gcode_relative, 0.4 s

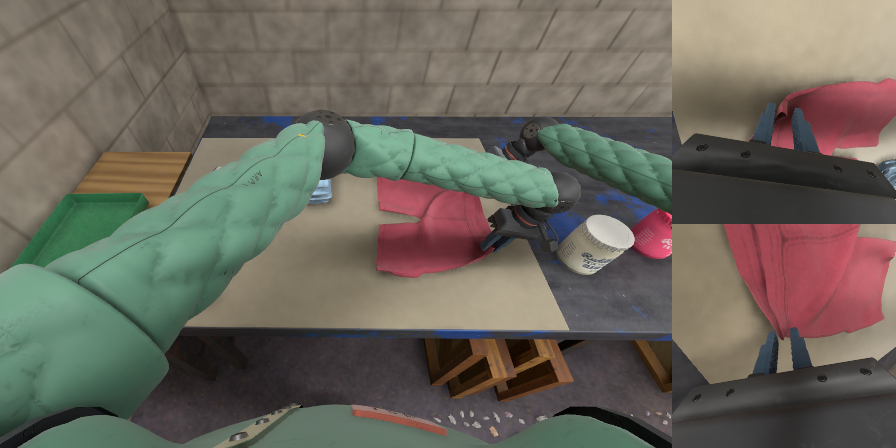R 801 -444 871, 0 47 -88, 1 88 47, 18. L 572 -415 870, 0 24 -97, 1 97 24, 24. Base. Head 0 52. Camera 139 -9 1522, 62 0 -79, 0 -100 -1

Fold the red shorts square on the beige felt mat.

T1 G91 G1 X-0.6 Y-5.9 Z16.7 A-1.2 B-1.2 C2.8 S20.9
T2 G91 G1 X2.1 Y-1.7 Z21.5 A-0.9 B0.5 C-3.3 S24.0
